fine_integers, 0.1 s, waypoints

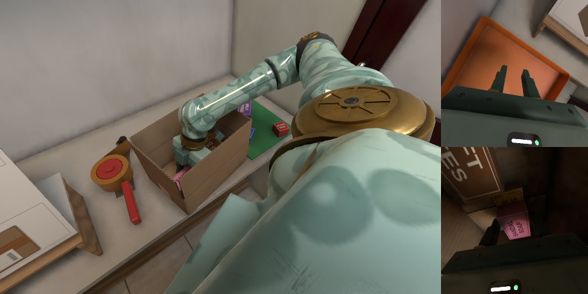R 354 -265 43, 5 33 -94, -99 16 1, 61. L 390 459 184, 43 -1 -90, 0 -100 1, 32. Base. Head -57 50. Camera 108 -65 547, 34 -54 -77, -84 -54 0
35441,-26511,4339,-18570,21915,3252,6078,38951,45896,18363,30603,-5,6850,3187,0,0,0,-10009,8791

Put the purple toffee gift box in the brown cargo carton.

35399,-26583,11478,-18566,21922,3253,6078,38954,45912,18365,30590,-17,6891,3187,-29,101,0,-9839,8788
